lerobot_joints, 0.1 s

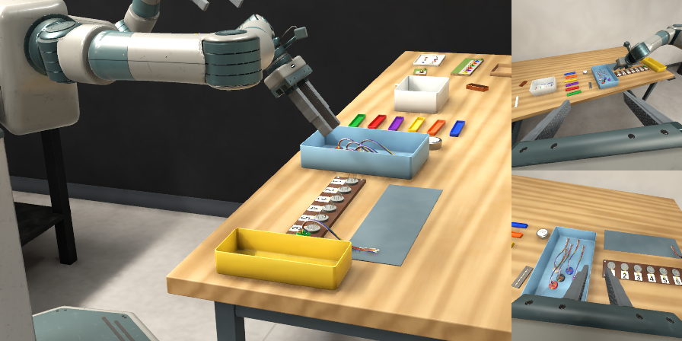R joints 100 69 -102 128 -127 102 111, 555 -497 913, 38 -53 -76, -82 -57 0, 40. L joints 67 22 -27 120 -98 89 17, 564 -4 1121, 27 -80 -54, -92 -38 11, 128. Torso joints 596. Camera -455 -1968 1492, 45 82 -35, 86 -50 -5
{"right_j1.pos": 99.9, "right_j2.pos": 69.0, "right_j3.pos": -102.0, "right_j4.pos": 128.2, "right_j5.pos": -126.8, "right_j6.pos": 101.7, "right_j7.pos": 111.4, "right_grip.pos": 31, "left_j1.pos": 67.0, "left_j2.pos": 22.3, "left_j3.pos": -27.5, "left_j4.pos": 119.7, "left_j5.pos": -98.2, "left_j6.pos": 89.4, "left_j7.pos": 16.7, "left_grip.pos": 100, "t1.pos": 596.1}

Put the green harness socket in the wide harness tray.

{"right_j1.pos": 100.2, "right_j2.pos": 79.5, "right_j3.pos": -101.8, "right_j4.pos": 133.3, "right_j5.pos": -129.5, "right_j6.pos": 99.9, "right_j7.pos": 105.6, "right_grip.pos": 31, "left_j1.pos": 67.0, "left_j2.pos": 22.3, "left_j3.pos": -27.5, "left_j4.pos": 119.7, "left_j5.pos": -98.3, "left_j6.pos": 89.4, "left_j7.pos": 16.7, "left_grip.pos": 100, "t1.pos": 596.1}
